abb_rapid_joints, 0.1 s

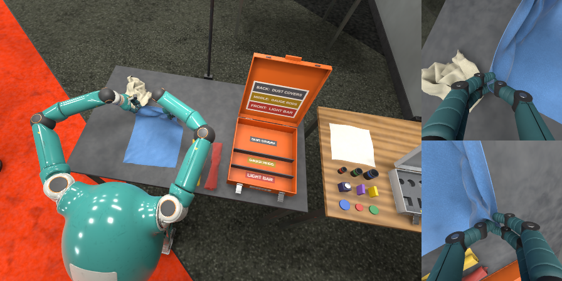R joints 133 48 -87 80 89 -91 78, 632 -101 88, 25 -18 -95, 92 -28 29, 0, tips 0 -3 141, 12 9 144, -12 4 144. L joints 117 68 -69 100 -95 69 -97, 632 119 93, 42 -28 -86, -87 -41 -28, 0, tips 0 1 145, 12 -2 146, -12 -6 147. Torso joints 316. Base. Camera -39 -367 1124, 46 3 -89, 17 -99 5
T_ROB_R: MoveAbsJ [133.4,47.7,-86.5,80.2,88.8,-90.8,78.4], vmax, fine, tool0;
T_ROB_R: g_MoveTo 0.0;
T_ROB_R: Set_thumb [0.0,-3.3,141.1];
T_ROB_R: Set_index [11.5,9.2,144.0];
T_ROB_R: Set_middle [-11.5,4.1,143.8];
T_ROB_L: MoveAbsJ [116.7,68.1,-68.8,100.1,-95.0,68.6,-97.0], vmax, fine, tool0;
T_ROB_L: g_MoveTo 0.0;
T_ROB_L: Set_thumb [0.0,1.3,144.9];
T_ROB_L: Set_index [11.5,-2.0,145.6];
T_ROB_L: Set_middle [-11.5,-5.7,147.1];
Set_torso [316.2];
Set_base [0.0,0.0,0.0];

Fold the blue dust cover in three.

T_ROB_R: MoveAbsJ [133.8,49.5,-86.4,86.6,87.8,-91.6,84.2], vmax, fine, tool0;
T_ROB_R: Set_thumb [0.0,13.8,129.9];
T_ROB_R: Set_index [11.5,-7.8,136.0];
T_ROB_R: Set_middle [-11.5,-10.2,135.7];
T_ROB_L: MoveAbsJ [116.3,70.4,-68.4,105.5,-95.9,68.8,-94.7], vmax, fine, tool0;
T_ROB_L: g_MoveTo 0.6;
T_ROB_L: Set_thumb [0.0,-27.0,125.1];
T_ROB_L: Set_index [11.5,18.3,133.7];
T_ROB_L: Set_middle [-11.5,18.1,133.9];
Set_base [0.0,-0.1,0.0];
